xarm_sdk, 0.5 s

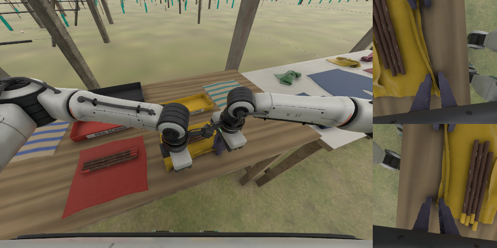R 406 -126 17, 6 2 -100, 94 33 7, 18. L 344 32 18, 6 2 -100, -94 -34 -7, 18. Base. Head 0 49. Camera 148 0 471, 66 0 -75, 0 -100 0
right.set_servo_cartesian([405.9, -126.1, 17.3, 176.1, -0.1, 109.3])
right.set_gripper_position(118)
left.set_servo_cartesian([344.2, 31.6, 18.2, -176.1, 0.0, -70.3])
left.set_gripper_position(118)
base.move(0.0, 0.0, 0.0)
head.move(0.0, 48.8)

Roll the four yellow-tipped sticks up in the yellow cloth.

right.set_servo_cartesian([382.8, -133.9, 16.6, 178.8, -0.2, 109.3])
left.set_servo_cartesian([322.5, 23.3, 16.6, -178.8, -0.1, -70.3])
base.move(0.1, 0.1, 0.0)
head.move(0.1, 48.8)
